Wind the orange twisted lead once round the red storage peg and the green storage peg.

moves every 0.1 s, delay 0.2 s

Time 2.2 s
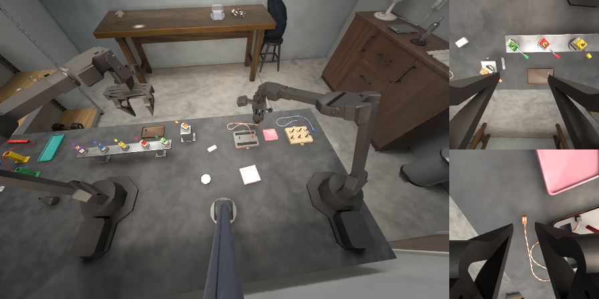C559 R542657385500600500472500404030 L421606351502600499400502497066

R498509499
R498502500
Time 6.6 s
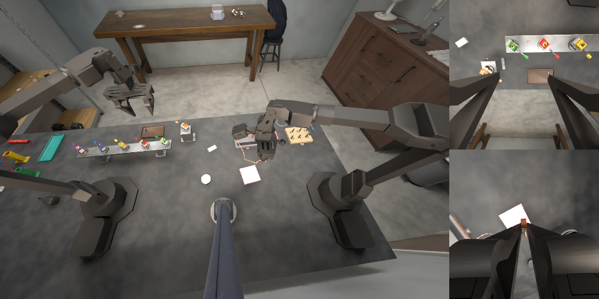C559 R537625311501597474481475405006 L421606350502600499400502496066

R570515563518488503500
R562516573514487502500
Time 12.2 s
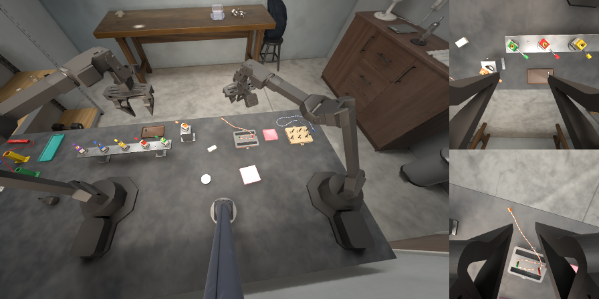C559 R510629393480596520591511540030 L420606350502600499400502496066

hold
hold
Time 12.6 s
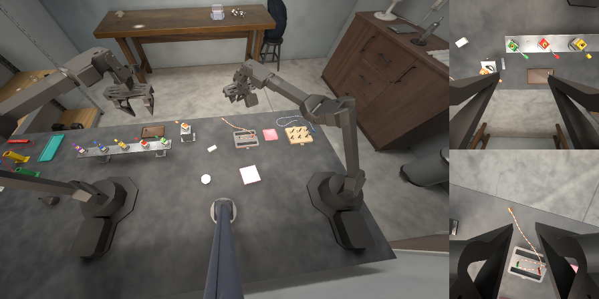C559 R510629393480596520591511540030 L420606350502600499400502496066

hold
hold
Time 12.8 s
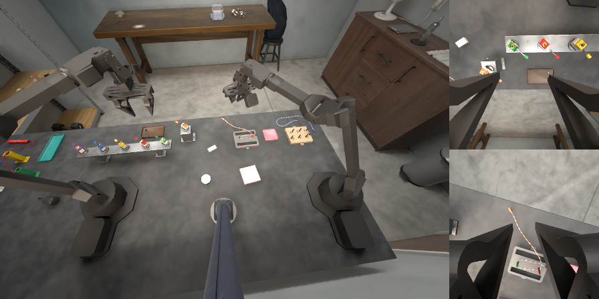C559 R510629393480596520591511540030 L420606350502600499400502496066

hold
hold
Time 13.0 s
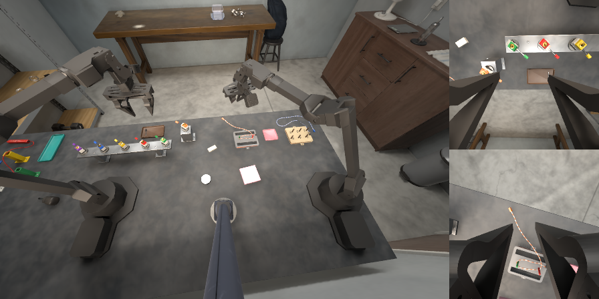C559 R510629393480596520591511540030 L420606350502600499400502496066

hold
hold
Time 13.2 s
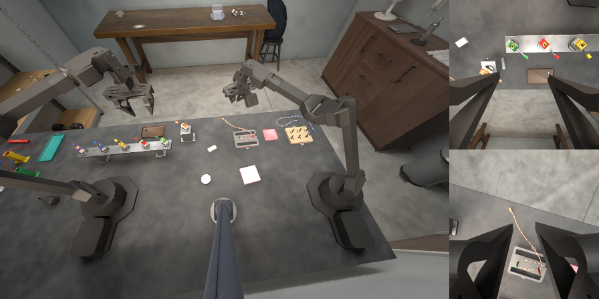C559 R510629393480596520591511540030 L420606350502600499400502496066

hold
hold
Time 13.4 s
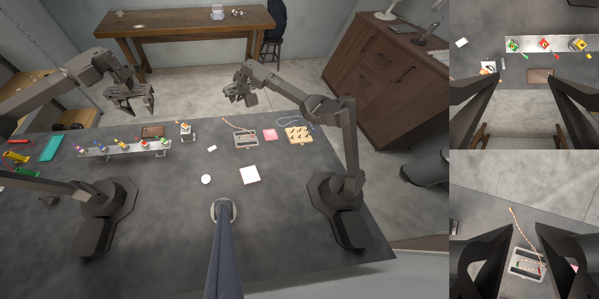C559 R510629393480596520591511540030 L420606350502600499400502496066

hold
hold
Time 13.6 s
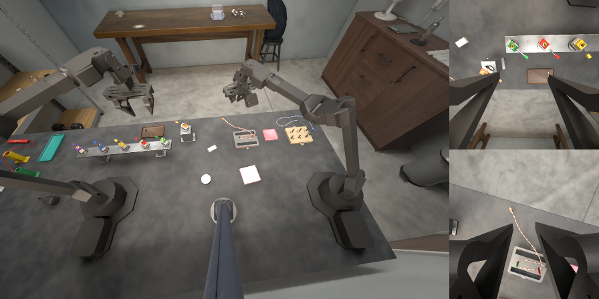C559 R511629393480596520591511540030 L420606350502600499400502496066

hold
hold
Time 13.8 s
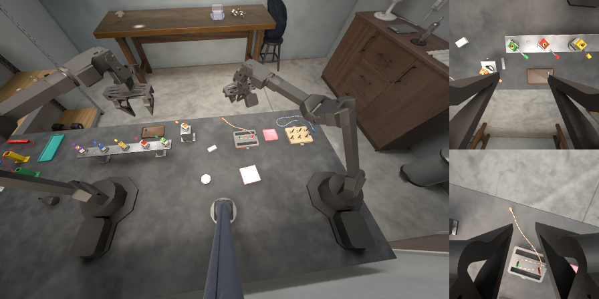C559 R511629393480596520591511540030 L420606350502600499400502496066

hold
hold
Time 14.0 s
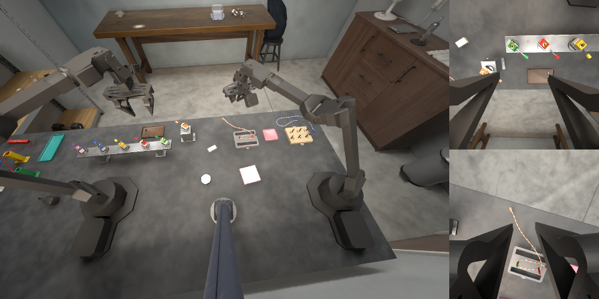C559 R511629393480596520591511540030 L420606350502600499400502496066

hold
R501471500
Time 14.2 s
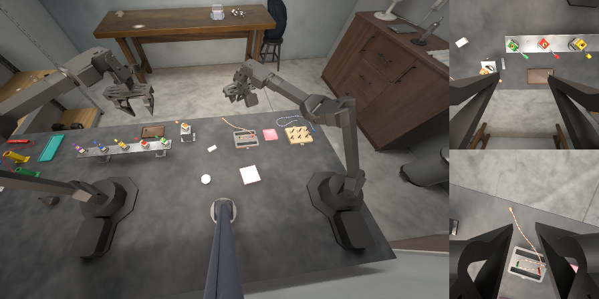C559 R511629393480596520591511540030 L420606350502600499400502496066

hold
hold
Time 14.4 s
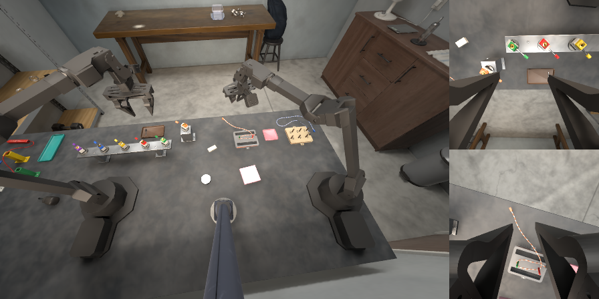C559 R511629393480596520591511540030 L420606350502600499400502496066

done
